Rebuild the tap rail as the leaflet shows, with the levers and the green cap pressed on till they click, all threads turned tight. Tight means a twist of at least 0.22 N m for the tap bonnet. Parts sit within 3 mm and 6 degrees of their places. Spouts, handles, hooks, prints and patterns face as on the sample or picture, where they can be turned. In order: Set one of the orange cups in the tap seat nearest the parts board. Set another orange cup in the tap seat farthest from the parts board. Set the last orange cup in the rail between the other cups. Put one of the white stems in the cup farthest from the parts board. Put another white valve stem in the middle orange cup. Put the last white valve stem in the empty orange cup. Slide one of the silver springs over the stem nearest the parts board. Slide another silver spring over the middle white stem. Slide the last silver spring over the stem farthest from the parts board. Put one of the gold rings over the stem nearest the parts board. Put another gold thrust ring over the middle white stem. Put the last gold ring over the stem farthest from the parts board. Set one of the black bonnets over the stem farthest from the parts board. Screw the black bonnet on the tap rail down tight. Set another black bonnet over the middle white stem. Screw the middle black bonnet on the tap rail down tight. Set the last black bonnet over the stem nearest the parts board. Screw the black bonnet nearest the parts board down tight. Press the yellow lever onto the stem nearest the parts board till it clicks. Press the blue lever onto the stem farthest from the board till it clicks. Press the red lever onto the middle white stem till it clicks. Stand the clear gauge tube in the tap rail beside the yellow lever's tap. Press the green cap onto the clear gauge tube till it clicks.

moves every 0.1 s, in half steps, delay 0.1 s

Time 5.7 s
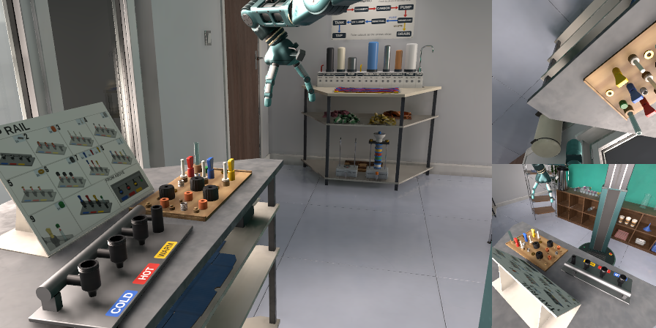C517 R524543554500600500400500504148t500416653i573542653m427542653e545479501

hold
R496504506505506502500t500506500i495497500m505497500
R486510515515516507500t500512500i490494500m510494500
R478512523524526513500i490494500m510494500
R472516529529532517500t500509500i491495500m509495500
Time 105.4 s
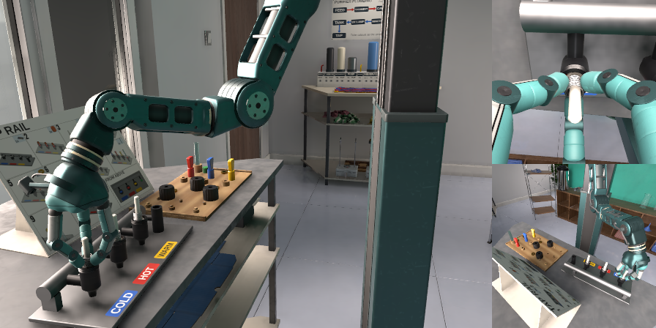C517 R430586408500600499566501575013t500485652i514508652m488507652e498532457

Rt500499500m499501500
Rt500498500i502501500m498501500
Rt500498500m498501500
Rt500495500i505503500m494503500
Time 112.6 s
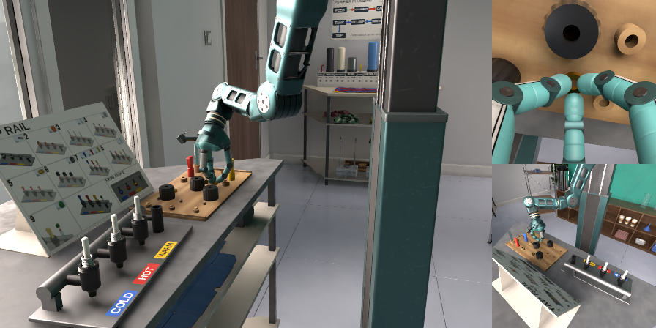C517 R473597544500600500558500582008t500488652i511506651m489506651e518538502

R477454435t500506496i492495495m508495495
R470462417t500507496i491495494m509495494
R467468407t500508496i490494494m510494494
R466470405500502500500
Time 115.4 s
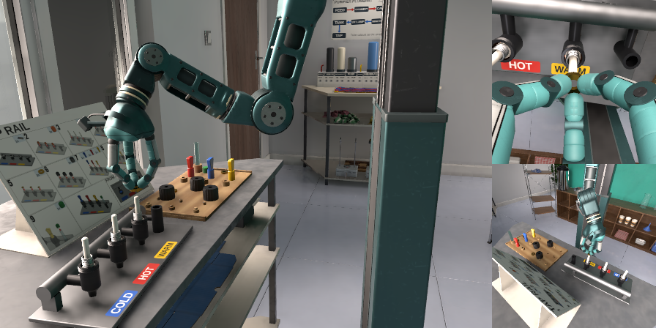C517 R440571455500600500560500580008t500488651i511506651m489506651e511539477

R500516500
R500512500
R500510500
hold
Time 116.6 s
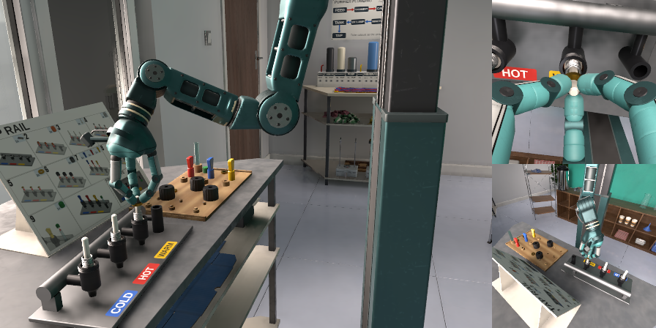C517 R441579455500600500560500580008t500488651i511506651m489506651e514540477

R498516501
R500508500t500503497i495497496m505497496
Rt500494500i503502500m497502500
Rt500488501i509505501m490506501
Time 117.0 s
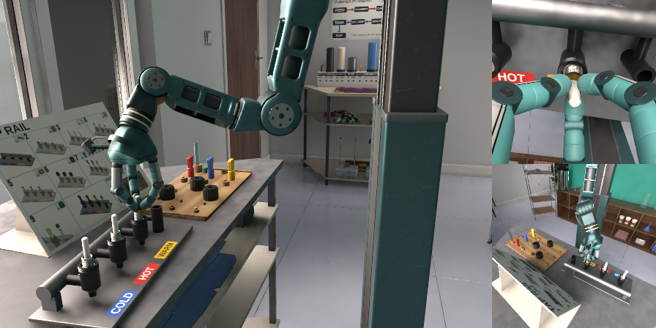C517 R441582455500600500560500580009t500488650i511506650m489506650e515540477

Rt500487502i511506502m489506502
R500500500
Rt500497501i504502501m496502501
hold
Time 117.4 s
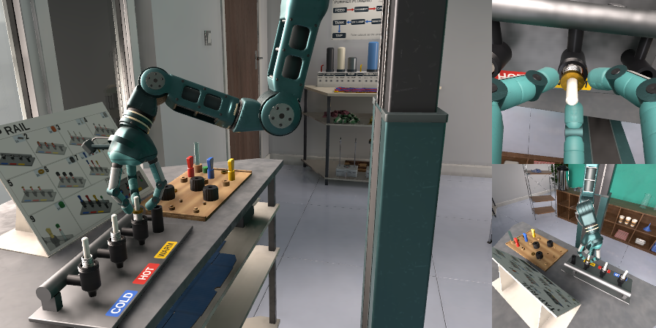C517 R441582455500600500560500580033t500475652i521512652m479512652e515540477

R500496500
R500478500
R499454503500502500500
R500434521500506500500
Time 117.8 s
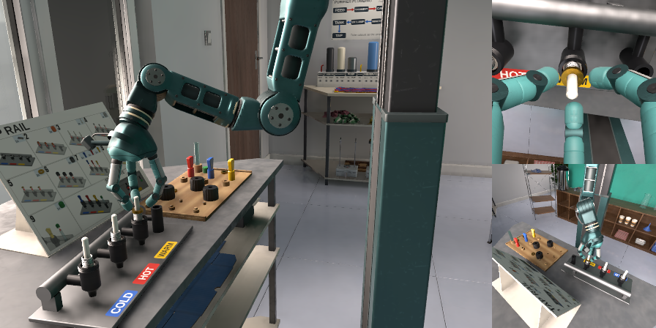C517 R441577455500600500560500580033t500475653i521512652m479512652e513540477

R502428542499510498500
R502460572499512498500
R501500597500514500500
R503526605502516499500
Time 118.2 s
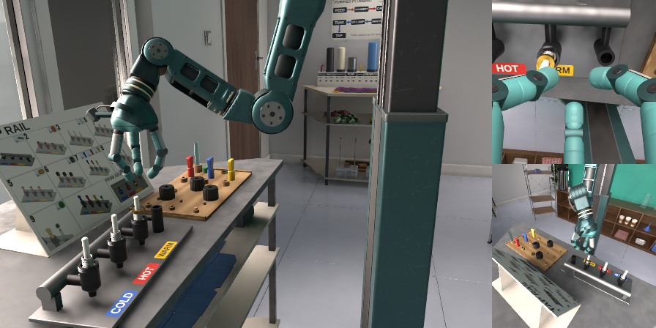C517 R441568470500600499567501574033t500475653i521512652m479512652e512540480

R503534605502516499500
R504536602502514499500
R502536603502514499500
R502536603500514500500
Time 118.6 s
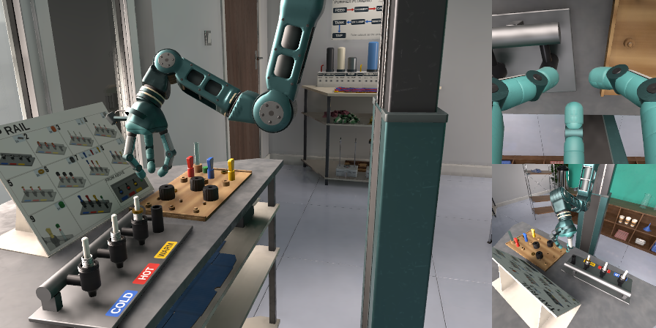C517 R442576492500600500575500566033t500475653i521512652m479512652e514540485

R503536605501514502500
R503536605503514501500
R503536605502516499500
R502536603502516499500
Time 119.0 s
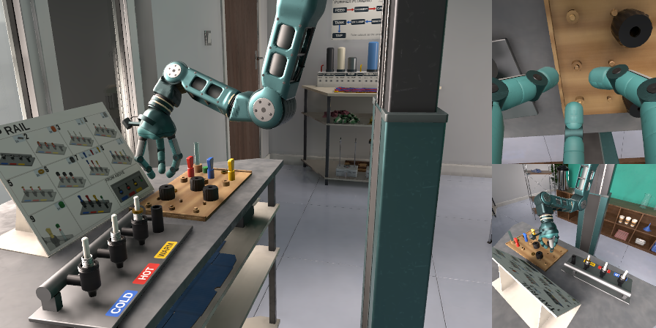C517 R442584516500600499582500557033t500475653i521512652m479512652e512539492

R501534601503514501500
R501534601503514501500
R503536596500514500500
R504538568500510500500
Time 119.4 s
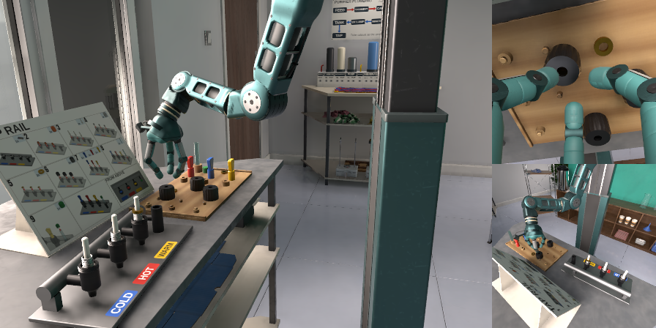C517 R443592538500600499588500548033t500475653i521512652m479512652e507535502

R501536536503508501500
R499522512
hold
R500498500500500500500
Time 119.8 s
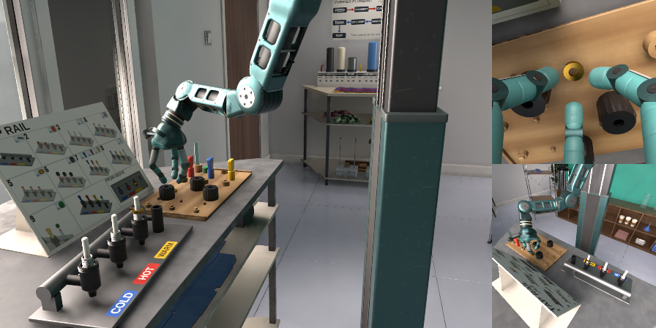C517 R443597543500600500590500544033t500475653i521512652m479512652e506534504

R500500500
R500500500
R500502500
R499508498
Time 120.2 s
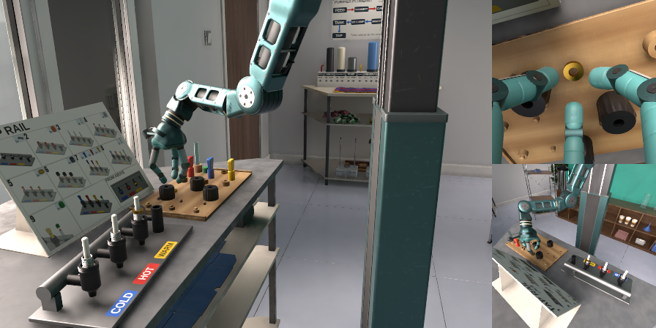C517 R443597543500600500590500544033t500475653i521512652m479512652e506534505

R499518498
R500526500
R500528500
R500524500
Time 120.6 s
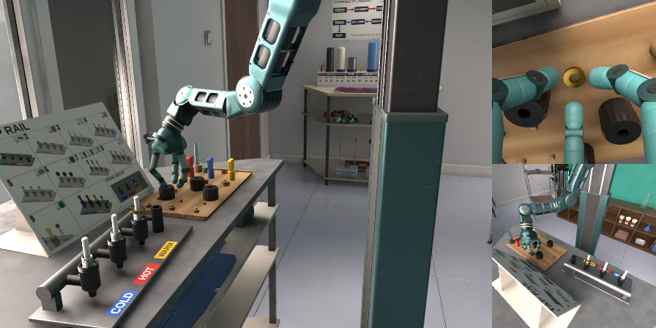C517 R443602543500600500590500544033t500475653i521512652m479512652e505534505

R500518500
hold
hold
R502502499
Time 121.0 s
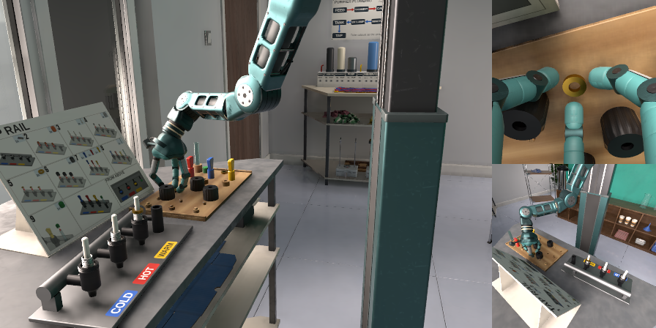C517 R443604543500600500590500544032t500475653i521512652m479512652e505533505

hold
Rt500504500i498499500m502499500
Rt500506500i496498500m504498500
hold
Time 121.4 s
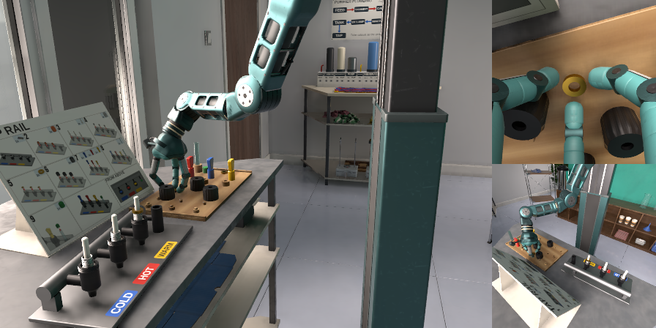C517 R443604542500600500590500544029t500478653i520511652m480512652e505534505

Rt500506500i496498500m504498500
Rt500506500i496498500m504498500
Rt500506500i496498500m504498500
Rt500506500i496498500m504497500
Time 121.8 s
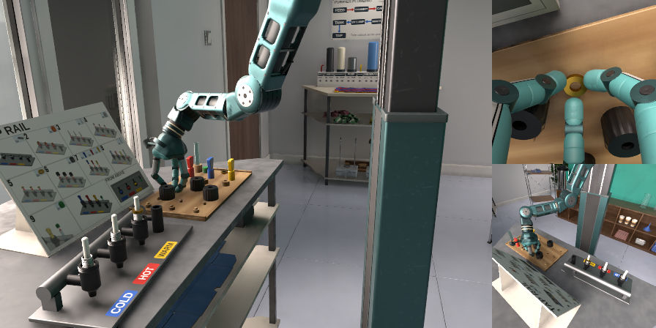C517 R443604542500600500590500544018t500485653i516509653m484509653e505534505

Rt500506500i496497500m504497500
Rt500503498i497498498m504498498
Rt500506496i493496495m507496495
R500502500i493496496m507496495
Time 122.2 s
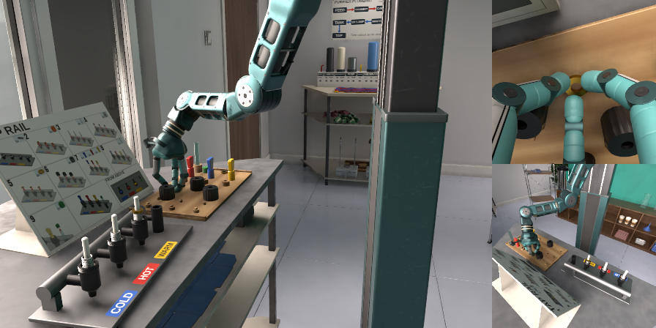C517 R443604542500600500590500544012t500487652i513508652m487508652e505534505

R500490500m506496497
R500478500t500503499i494496498m506497498
R500458496500498500500t500504498i493496496m507496497
R500444487500496500500t500505498i492495496m508495496
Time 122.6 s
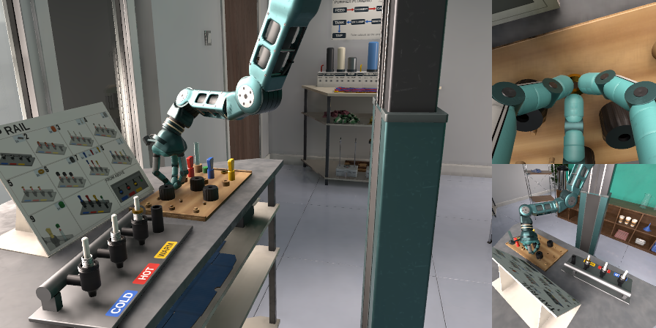C517 R443599542500600500589500545008t500490651i512507651m488507651e506534504

R497434468500496500500t500506497i491495495m509495495
R494432446500496500500t500507496i490494494m510494494
R495444421500494500500t500508496i489494494m511494494
R493458404499494498500i489493493
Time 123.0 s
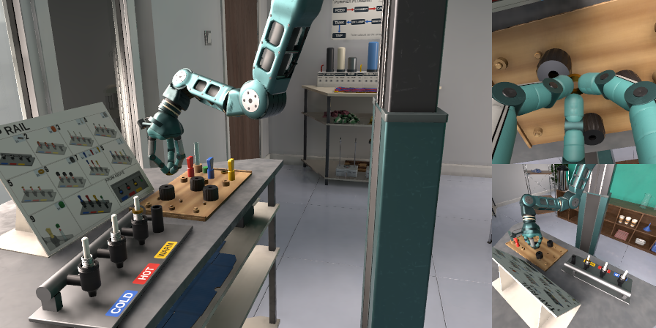C517 R442585531500600501588500548008t500490651i512507651m488507651e509537498

R491470394499494498500
R491478394500494500500
R491482394498494501500
R493480393498494501500
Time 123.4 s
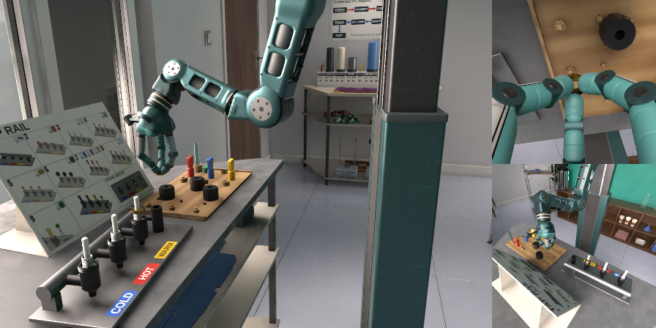C517 R440580508500600501585500552008t500490651i512507651m488507651e513539489

R493480393497494499500
R492480395499494498500
R491480394500494500500
R491480394498494501500
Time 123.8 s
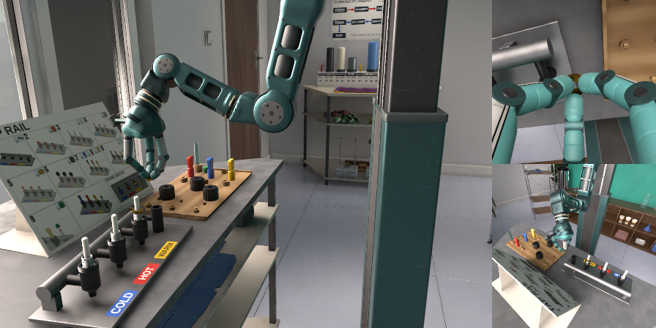C517 R439575484500600501583499556008t500490651i512507651m488507651e514540482

R491480394498494501500
R491478394498494501500
R491480394498494501500
R492480395500494500500
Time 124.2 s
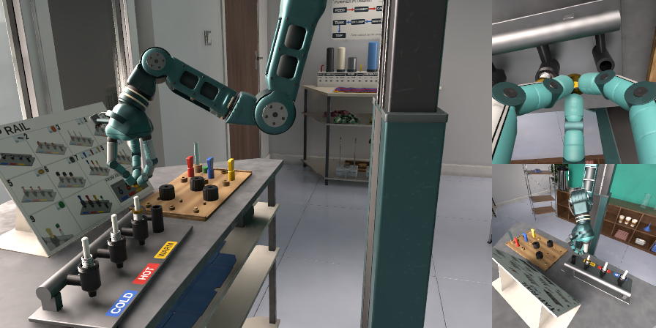C517 R437571461500600500580500560008t500490651i512507651m488507651e511539477

R493480397500494500500
R494482404497494499500
R493484418497494499500
R493486431
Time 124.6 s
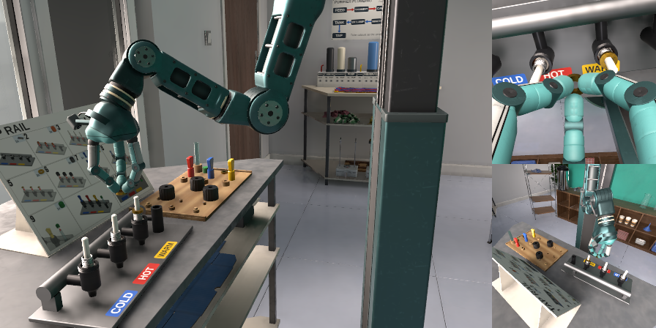C517 R435567440500600500577500563008t500490651i512507651m488507651e505537470

R496490450500498500500
R497494465500498500500
R500496482498498501500
hold
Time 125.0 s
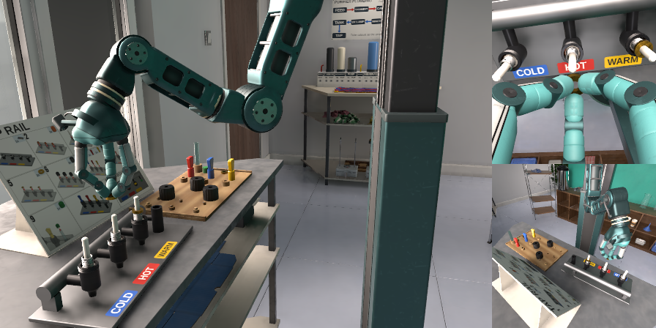C517 R435565431500600500577500564008t500490651i512507651m488507651e503536466

hold
hold
hold
R498514501
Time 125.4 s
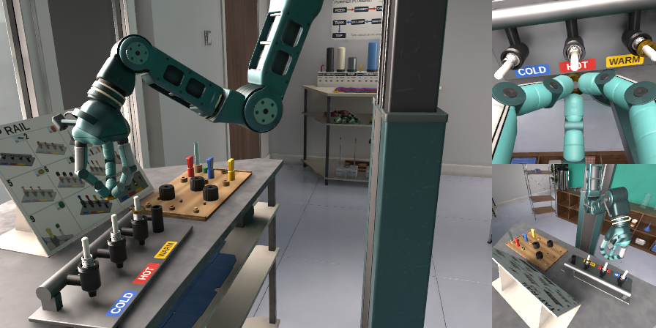C517 R435565431500600500576500564008t500490651i512507651m488507651e503536467

R498528501
R500532500
R500530500
R500522500
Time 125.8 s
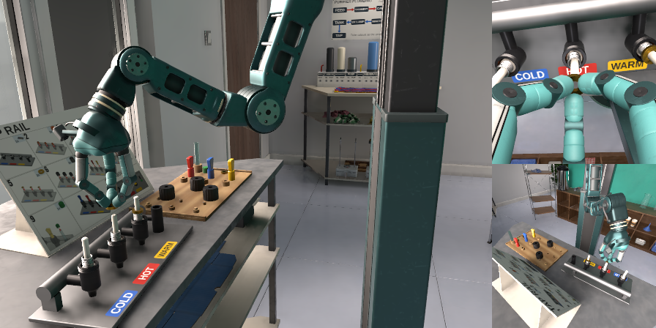C517 R435571431500600500576500565008t500490651i512507651m488507651e505537468

R502516499
R502512499
R500510500
hold
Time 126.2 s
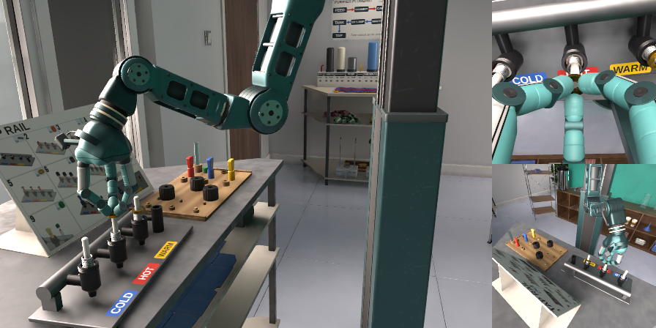C517 R435574431500600500576500565008t500490651i512507651m488507651e506537468

hold
R500500500
hold
R500502500
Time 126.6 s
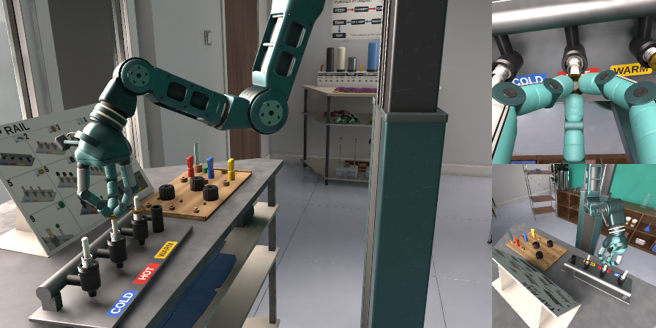C517 R435575431500600500576500565008t500490651i512507651m488507651e506537468

R500510500
R500518500
R500524500
R500526500
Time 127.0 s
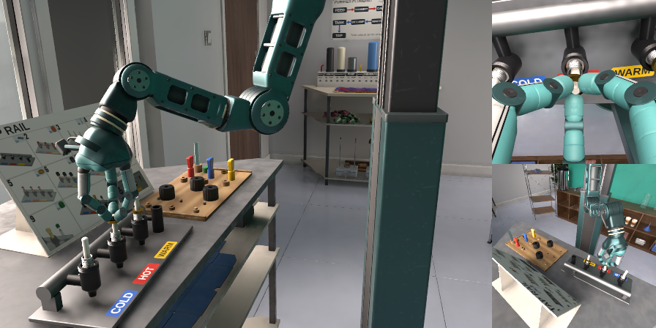C517 R435578431500600500576500564008t500490651i512507651m488507651e506537468

R500524500
R500518500
R500512500t500502498i494496496m506496496
Rt500493500i502501499m498501499
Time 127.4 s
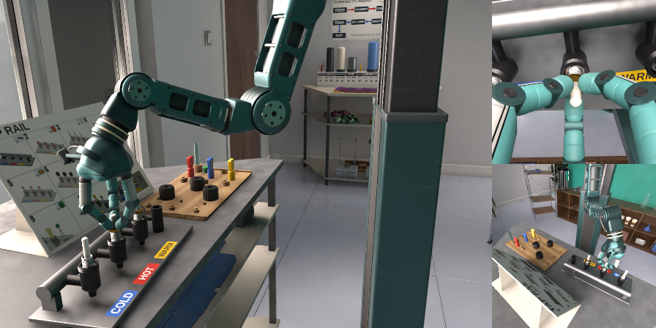C517 R435581431500600500576500565008t500490651i512507651m488507651e507538469

Rt500486501i509505501m491505501
Rt500485502i510506501m490506501
Rm491505502
Rt500497501i504502501m496502501
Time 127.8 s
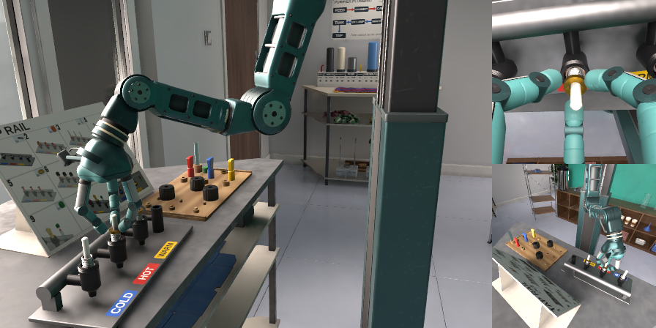C517 R435582431500600500576500565031t500476652i520512652m480512652e507538469

hold
R500496500
R500476500
R501452502500502500500
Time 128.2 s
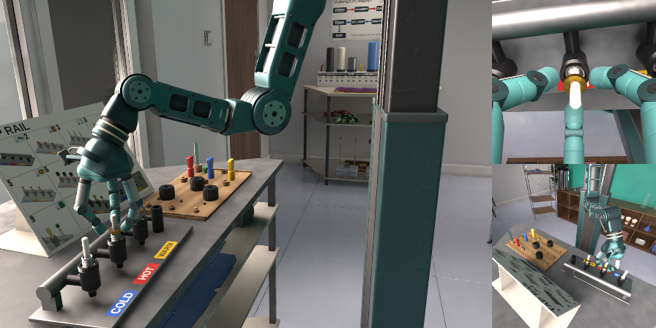C517 R435580431500600500576500565033t500476653i521512653m479512653e507538468

R504430516500510500500
R510420536500518500500
R519444567500522500500
R527480594502526499500
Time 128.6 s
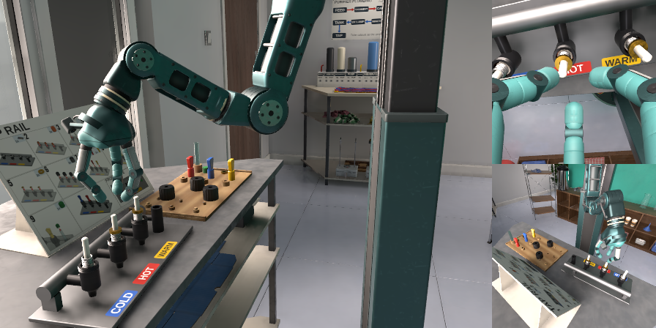C517 R437565439499600499583501555033t500476653i521512653m479512653e507538470

R531504606502528499500
R531514606502526499500
R531516606502526499500
R530516604502526499500
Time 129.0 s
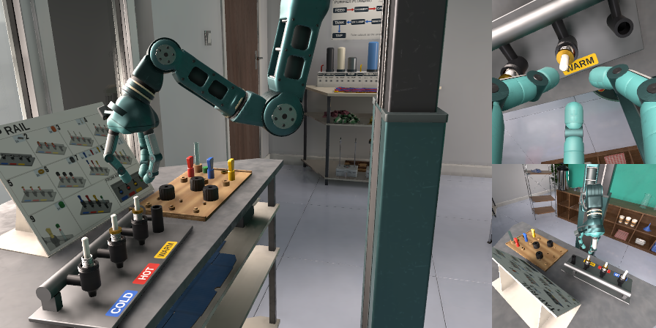C517 R444567463500600500593500537033t500476653i521512653m479512653e518541477

R529516602502526499500
R527516603500526500500
R529516607500526500500
R531516606502526499500
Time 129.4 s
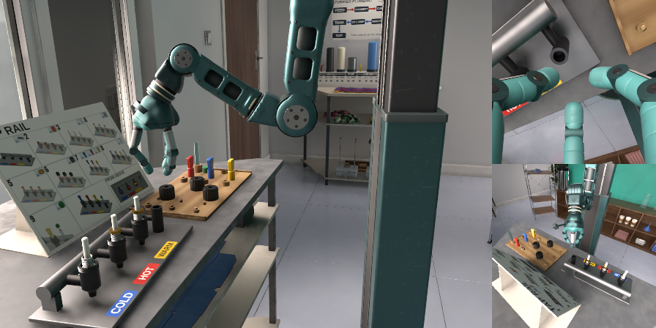C517 R450571486500600499598500518033t500476653i521512653m479512653e526542480

R529516602502528499500
R529516602502528499500
R530518604502526499500
R530516604502526499500
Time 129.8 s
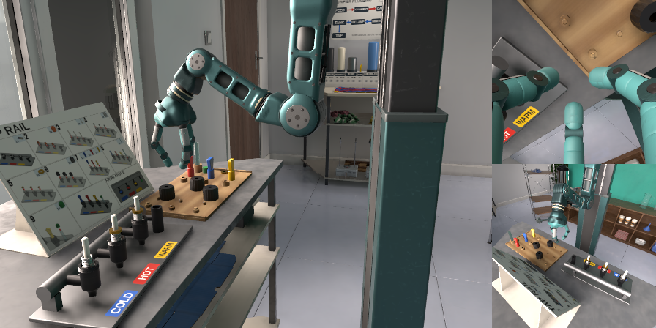C517 R457574508500600499600500497033t500476653i521512653m479512653e529542481

R528516605502526499500
R529516607502526499500
R528514605503526501500
R530514604502526499500
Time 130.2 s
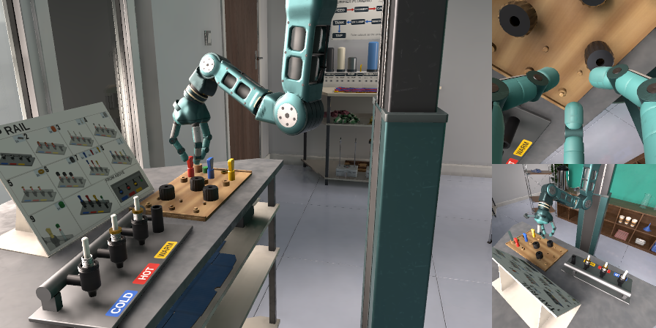C517 R464578531500600499597500477033t500476653i521512653m479512653e526542485

R530516604502526499500
R528516605502528499500
R530516604502526499500
R530514604502526499500
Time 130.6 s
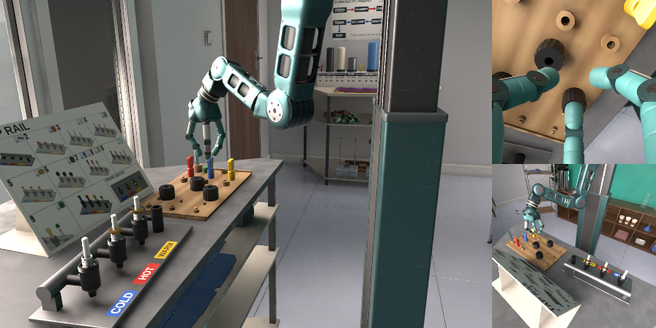C517 R470581555500600499591500458033t500476653i521512653m479512653e522540495

R529516602502526499500
R529520602502526499500
R526536592503526501500
R520552577503526501500
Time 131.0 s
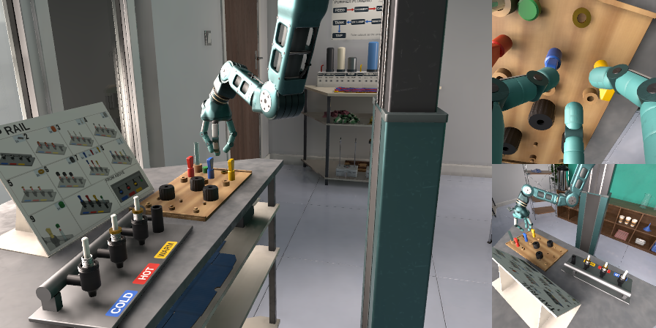C517 R477587576500600499581500441033t500476653i521512653m479512653e519536507

R514556547502520499500
R507548521502514499500
R500530504
R499510498
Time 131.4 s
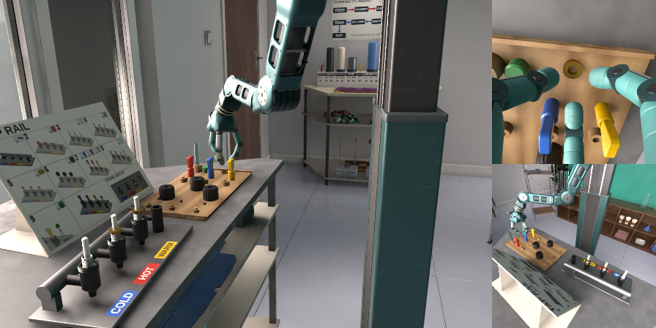C517 R479597583500600499573499432033t500476653i521512653m479512653e518535511

hold
hold
R497510499
R497520499
